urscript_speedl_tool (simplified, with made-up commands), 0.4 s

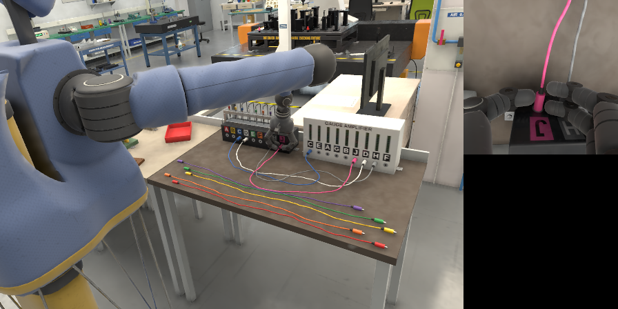R 152 743 1427, -8 98 16, -88 -14 46, 14, tips 0 -19 159, 15 17 160, -15 17 160. Base. Camera 779, -5 47 88, 99 10 0

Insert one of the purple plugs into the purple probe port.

speedl(in_tool([0.035, 0.043, -0.095, -0.01, 0.03, -0.22]), a=5)
rq_move(219)
set_thumb([0.000, -0.006, -0.002])
set_index([0.000, 0.008, -0.001])
set_middle([0.000, 0.011, 0.002])
set_base([0.000, 0.000, 0.000])
